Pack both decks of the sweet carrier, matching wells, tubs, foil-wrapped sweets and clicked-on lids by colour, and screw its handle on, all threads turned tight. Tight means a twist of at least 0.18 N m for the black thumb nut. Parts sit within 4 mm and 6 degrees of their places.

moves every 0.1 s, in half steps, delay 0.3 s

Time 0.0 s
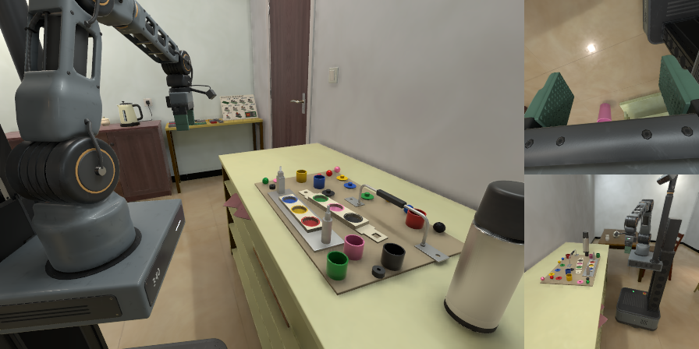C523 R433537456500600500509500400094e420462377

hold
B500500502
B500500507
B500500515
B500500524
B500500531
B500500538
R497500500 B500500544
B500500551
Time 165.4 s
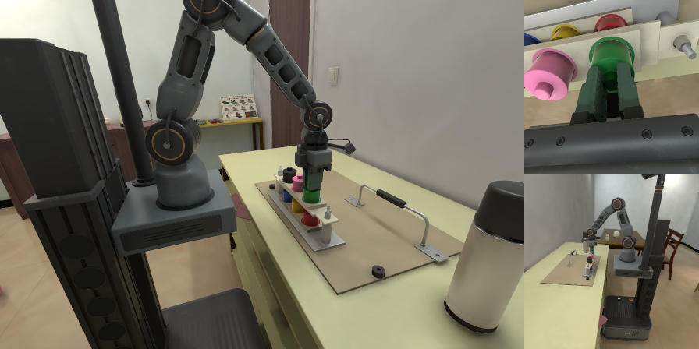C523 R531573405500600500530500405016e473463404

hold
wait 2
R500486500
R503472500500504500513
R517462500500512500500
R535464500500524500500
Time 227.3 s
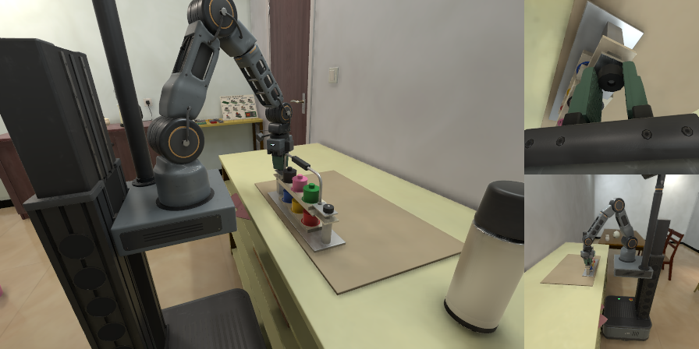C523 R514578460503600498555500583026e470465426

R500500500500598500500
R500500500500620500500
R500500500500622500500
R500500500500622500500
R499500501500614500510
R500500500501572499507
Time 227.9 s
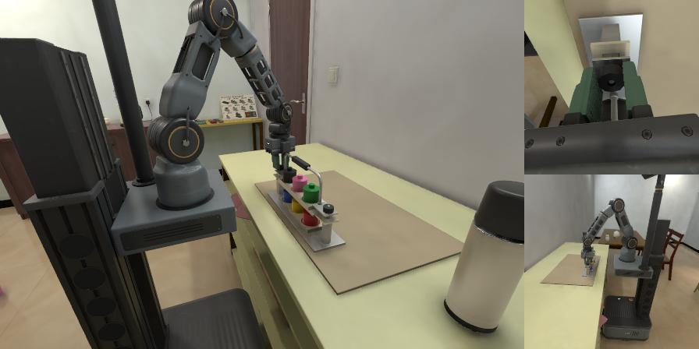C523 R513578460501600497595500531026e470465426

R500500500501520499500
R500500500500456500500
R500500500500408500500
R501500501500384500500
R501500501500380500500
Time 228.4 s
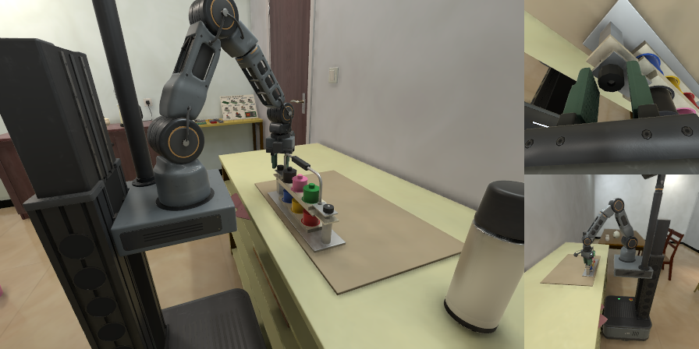C523 R513578460499600498596500472033e471465426

R501500499500380500500
R501500499499386499489
R500500500499426499500
R499500501500480500500
R500500500500544500500
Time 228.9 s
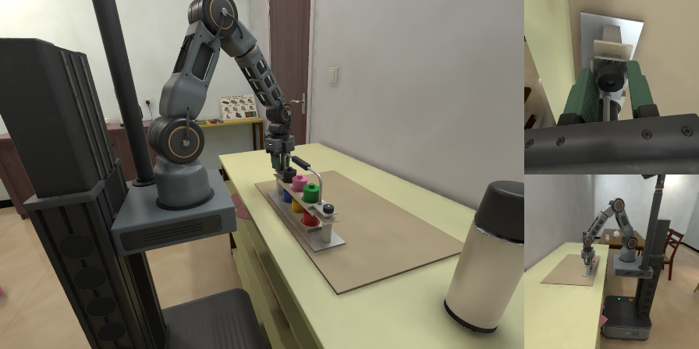C523 R514578460502600498573500568033e470465426

R500498500500594500500
R500498500501616501500
R500498500501620501500
R500498500500622500500
R500498500500614500510
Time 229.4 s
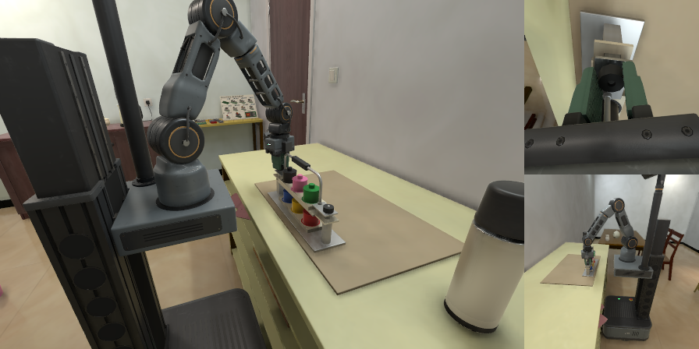C523 R513578460502600497586500551026e470465426

R500498500500572500507
R500498500500520500500
R500498500500456500500
R500498500500406500500
R500500500500384500500
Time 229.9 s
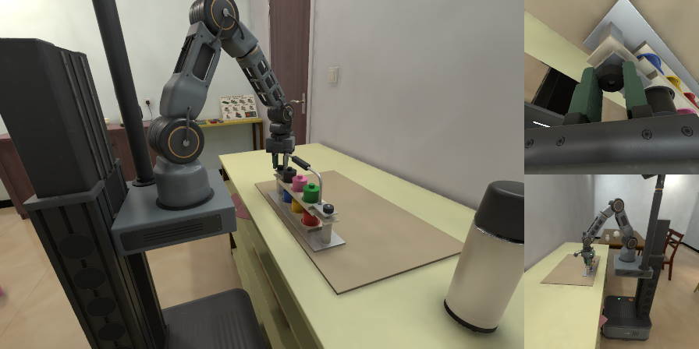C523 R513578460499600498595500468025e471465426

R501500499500380500500
R503500500500380500500
R501500501500386500489
R500502500500428500500
R500500500500480500500
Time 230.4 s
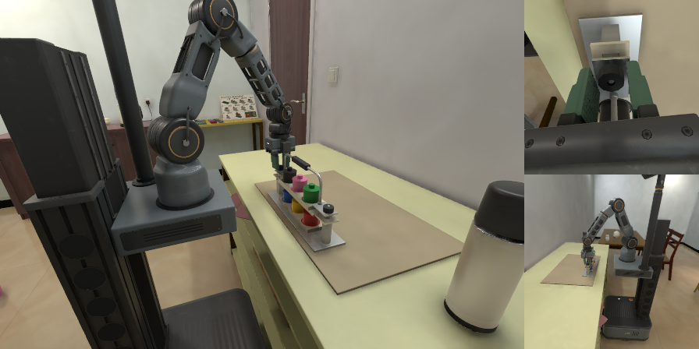C523 R514578460501600498586500552033e470465426

R500500500500544500500
R500500500501592499500
R500500500500616500500
R500500500500620500500
R500500500500620500500
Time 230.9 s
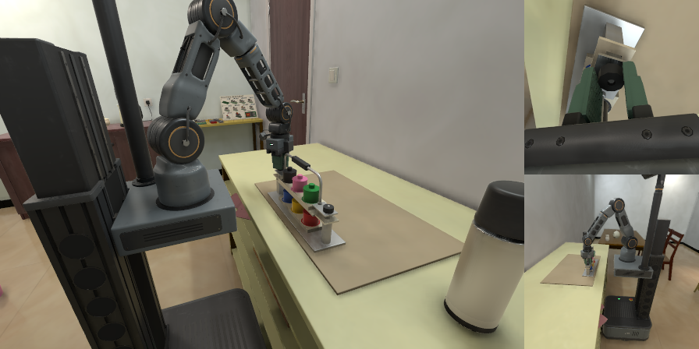C523 R513578460502600498573500568026e470465426

R500500500500614500510
R500500500500574500507
R500500500500520500500
R500500500500456500500
R500500500500406500500
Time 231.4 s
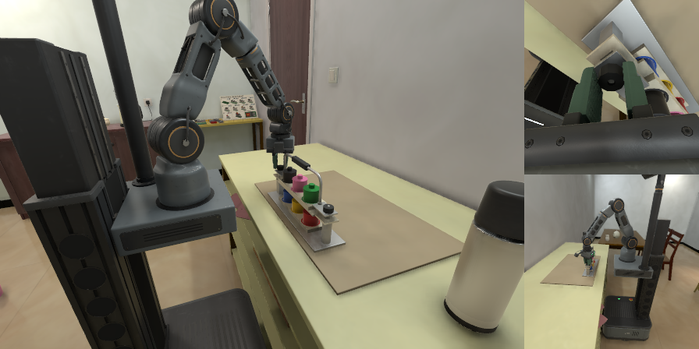C523 R513578460499600498596501472026e471465426

R500500500500384500500
R503500500500380500500
R503500500500380500500
R500500500500386500489
R500500500501428499500
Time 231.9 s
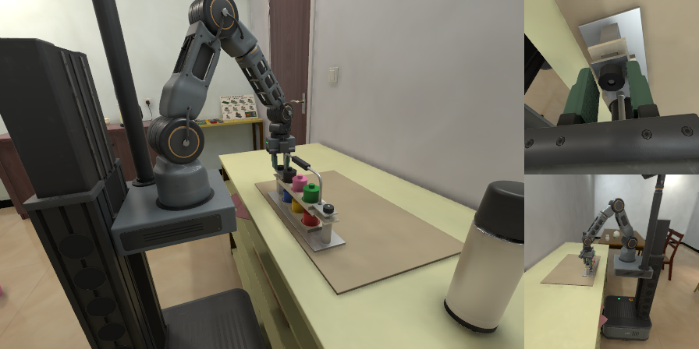C523 R513578460500600497595501532033e470465426

R500500500501480499500
R500500500500544500500
R500500500500592500500
R500500500500616500500
R500500500500620500500
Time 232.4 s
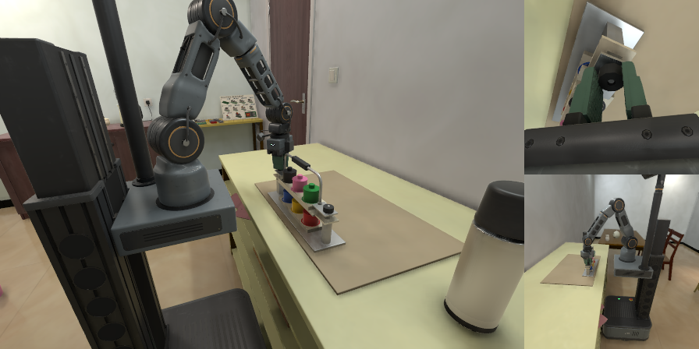C523 R514578460502600498561500579025e470465426

R500500500500622500500
R500500500500614500508
R500500500500572500500
R500500500500520500500
R500500500500456500500
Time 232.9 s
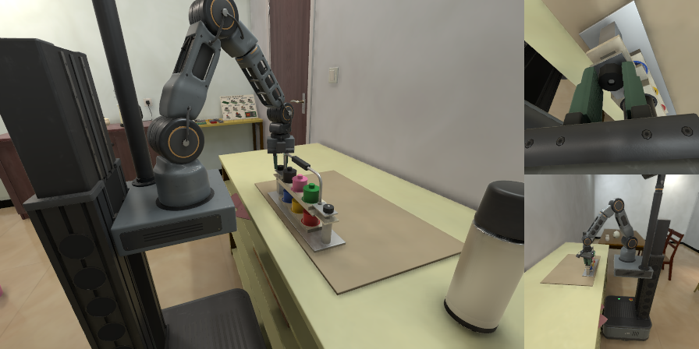C523 R513578460499600497599500488025e470465426

R500500500500408500500
R501500501500384500500
R501500501500380500500
R500500500500378500500
R501500499500386500489
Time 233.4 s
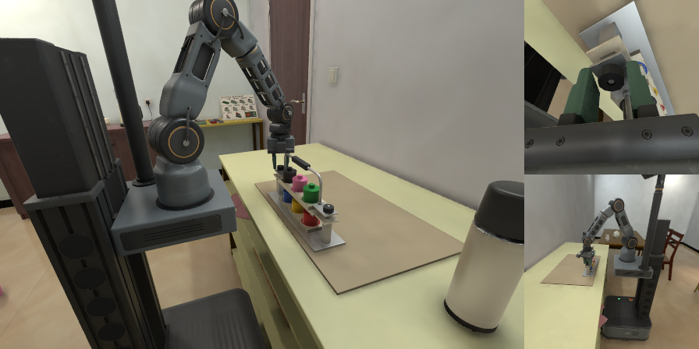C523 R513578460500600497599500510033e470465426

R501500499500428500500
R500500500500472500500
hold
hold
hold
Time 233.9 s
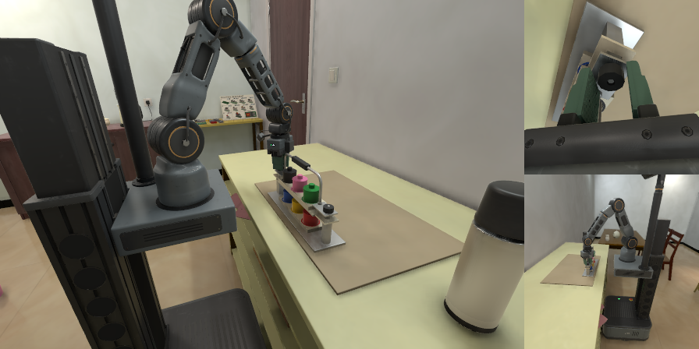C523 R514578460502600498557500582030e470465426

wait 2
R500500500500548500500
R500500500500598500500
R500500500500620500500
R500498500500620500500
R499498501500620500500
R499498501500612500510
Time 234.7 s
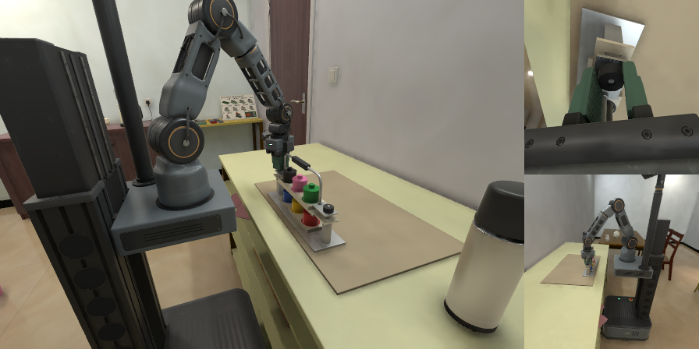C523 R514578460501600498580500559026e470465426

R500498500500572500507
R501498501500522500500
R501498501500458500500
R501498501500408500500
R500500500500382500500
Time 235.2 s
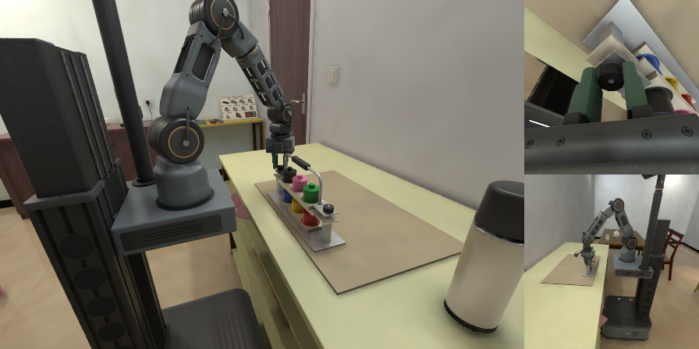C523 R513578460499600498595500469026e471465426

R501500499500380500500
R501500499500380500500
R500500500500388500489
R500500500500428500500
R500500500500480500500
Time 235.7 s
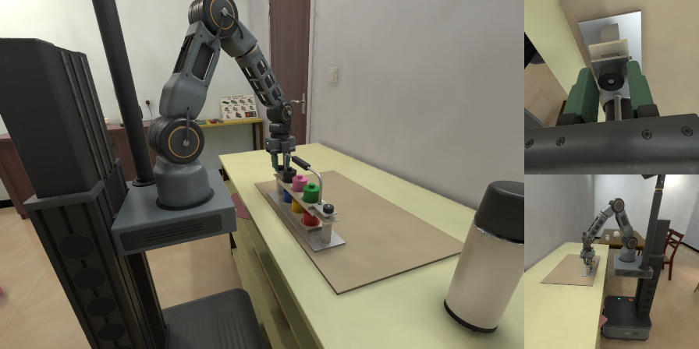C523 R514578460501600498591500542033e470465426

R500500500500544500500
R500500500500592500500
R500500500500616500500
R500500500500620500500
R500500500501620499500
